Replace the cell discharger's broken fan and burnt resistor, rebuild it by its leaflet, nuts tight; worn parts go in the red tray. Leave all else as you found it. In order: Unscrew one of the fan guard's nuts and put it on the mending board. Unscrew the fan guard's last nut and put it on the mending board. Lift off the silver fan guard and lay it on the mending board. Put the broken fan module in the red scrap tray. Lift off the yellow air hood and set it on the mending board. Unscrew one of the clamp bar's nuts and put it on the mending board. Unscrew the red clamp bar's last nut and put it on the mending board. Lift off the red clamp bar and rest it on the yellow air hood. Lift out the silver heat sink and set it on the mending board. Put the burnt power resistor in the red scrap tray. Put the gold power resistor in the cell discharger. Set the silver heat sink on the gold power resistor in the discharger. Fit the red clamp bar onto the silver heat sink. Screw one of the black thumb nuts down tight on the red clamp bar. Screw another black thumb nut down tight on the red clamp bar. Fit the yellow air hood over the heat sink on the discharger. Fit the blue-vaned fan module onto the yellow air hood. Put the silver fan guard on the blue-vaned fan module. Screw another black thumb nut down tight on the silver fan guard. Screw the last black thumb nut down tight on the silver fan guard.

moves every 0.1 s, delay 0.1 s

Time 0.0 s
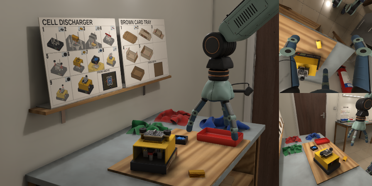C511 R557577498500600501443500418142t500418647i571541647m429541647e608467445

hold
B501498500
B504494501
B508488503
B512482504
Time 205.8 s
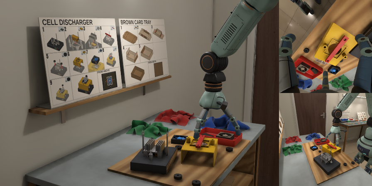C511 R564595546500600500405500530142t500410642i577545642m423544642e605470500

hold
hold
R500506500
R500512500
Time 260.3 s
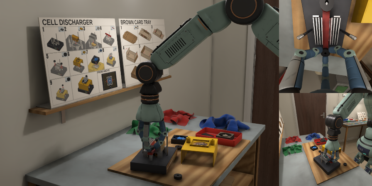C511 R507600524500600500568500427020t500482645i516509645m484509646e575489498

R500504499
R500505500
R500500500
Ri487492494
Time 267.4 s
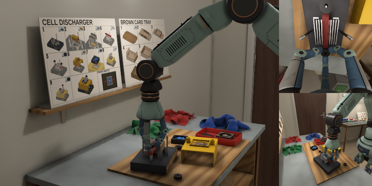C511 R508598524500600500568500427020t500482645i516509646m484509646e575488498

R500505500
R500505500
R500504500
hold
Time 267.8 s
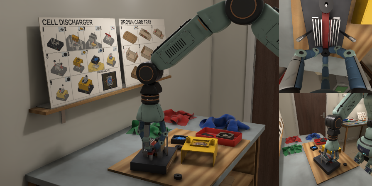C511 R508600524500600500568500427020t500483645i516510646m484509646e574489498

Rt499510495i487492493
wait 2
R500501500500504500500t499505498i493496497m508495496
R500500500500507500500t500500501i499500500m501500500
R499497500500506500500t500498500i502502500m498501500
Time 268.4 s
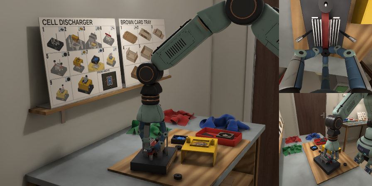C511 R508600524500600500567500426020t500482645i516509646m484509646e575489498

R499492500500502500500t500497500i503502500m497501500
R500488500500496500500
R500487500500492500500t500503501m504498501
R500493500500491500500t500503501i501501501m504498501
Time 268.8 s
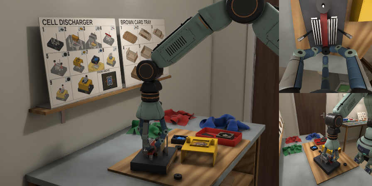C511 R508597524500600500566500425027t500479646i519511646m481511646e576487498

R500499500500491500500t500504500m504498500
R500502500500490500500t500505500m505497499
R500502500500490500500t500503499i496498499m504498498
R500502500500490500500t500506497i491494496m509495495
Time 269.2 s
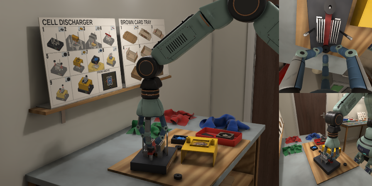C511 R507596524500600500576500435020t500485646i520512647m486508647e576487498

R500502500500491500500t500502500i495497500m502499500
hold
R500500500500498500500t500499502i499500502
Ri497498501
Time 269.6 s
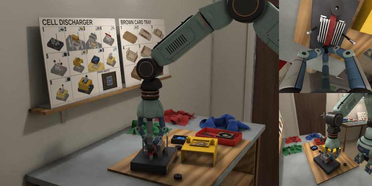C511 R507597524500600500582500443012t500487646i515508646m489506646e576487498

Rt500504498i494497497m505497497
R500501500t500499500i498498500m500500501
R500506500t500499500m499501501
R500510500500505500500t500498501
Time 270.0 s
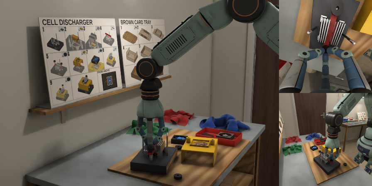C511 R507597524500600500583500444007t500488646i511506646m491505646e575488498

R500507500500525500500
R500507500500547499500i500501501
R499507500500558499500m498501501
R499507500500561499500
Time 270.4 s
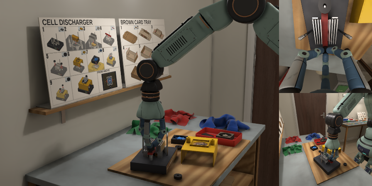C511 R508598524500600500549500413008t500487646i511505646m490506646e575488498

R499507500501562500500i501502502m497501502
R499507500501561500500i501503502
R499507500500561499500
R499507500500560499500
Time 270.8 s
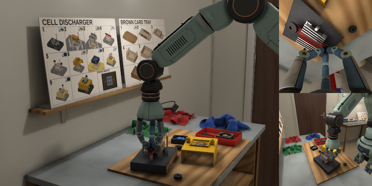C511 R508598524500600500472500404008t500487646i511505646m490506646e575488498

R499507501500561500500i501504502m496502502
R499507501500561500500m496502503
R499507501500561499500i501505503m495503503
R499507501500561499500i501506503
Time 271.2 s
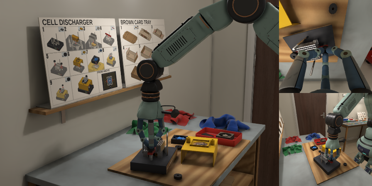C511 R508598524499600500404499472008t500487646i511504646m490505645e575488498

R500507500500562499500
R500507501500561499500i501507503m494504503
R500507501500561499500i502507503m494504504
R500507501500562499500i502508503
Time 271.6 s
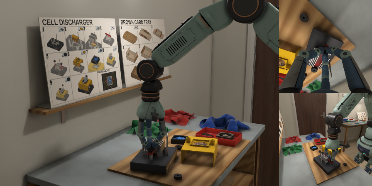C511 R507598524499600500418500557008t500487647i510504646m490505646e575488498

R500507501500562499500m494505504
R500507501500560499500i503509503
R500507501500561499500
R500507501500562499500
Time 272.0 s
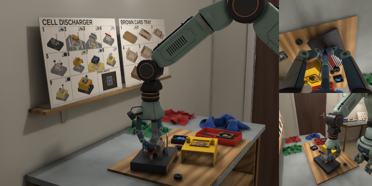C511 R507598524499600500495500600008t500487647i510506646m490506646e575488498

R500507501500560499500m494505504
R500507500500561499500i505508504
R501507500500561500500m493505504
R501508500500562500500
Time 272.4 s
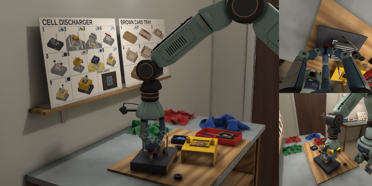C511 R507598524500600500566500575009t500487647i509507646m489506646e575488498

R501508500500562499500i506506503
R501507500500557499500
R501502500500537499500i507506503
R501498500499509500500i507505503
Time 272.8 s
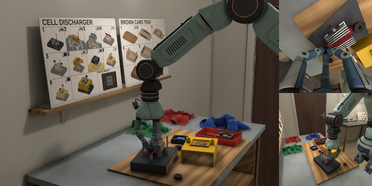C511 R507598524500600500600500496009t500487647i510508646m490507647e575488498

R501497499499478500500m493503503
R500498499500453500500i499497499m496502501
R500500500500442500500i496495498m503497498
R500501500500440500500i496495498m505497497
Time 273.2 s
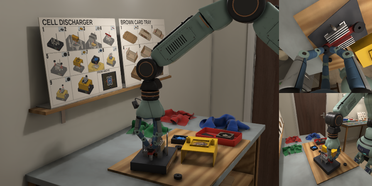C511 R508597524500600500598500520019t500487647i516512649m483510650e576487497

R500500500500441501500m505497497
R500500500499440501500
R500500500499441500500i499499499
R500500500500441500500
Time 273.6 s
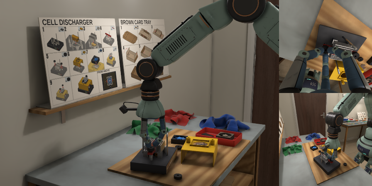C511 R508597524500600500545500589011t500487647i512507647m488507647e576487497

R500500500500441500500
R500500500499439500500
R500500500499439500500
R500500500500440501500
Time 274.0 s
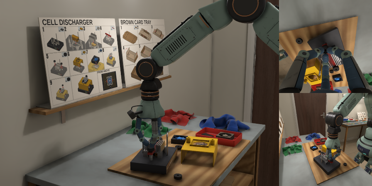C511 R508597524500600500459500591010t500487647i511507646m488507646e576487497

R500500500500440501500
R500500500500441500500
R500501500500440500500
R500501500499440500500
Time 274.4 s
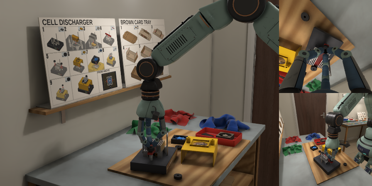C511 R508597524500600500401500514010t500487647i511507646m488507646e576487497

R500500500499440500500
R500500500500440500500
R500500500500441500500
R500500500500440500500
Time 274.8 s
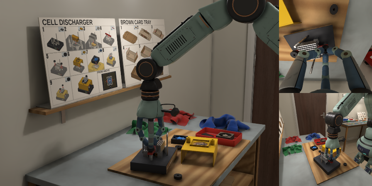C511 R508597524500600500428500431010t500487647i511507646m488507646e576487498

R500500500500440501500
R500500500500439501500
R500500500500440500500
R500500500500439500500
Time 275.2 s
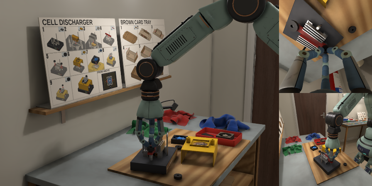C511 R508597524500600500497500400010t500487647i511507646m488507646e576487497

R500500500499440500500
R500501500499444500500
R500505500500465500500
R500509500500487501500
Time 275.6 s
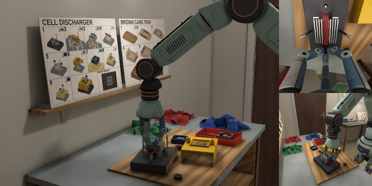C511 R507597524500600500579499439010t500487647i511507646m488507646e575488498

R500508500
R500507500500500500500m500500501
Ri500500501
Rt500501499m501500500
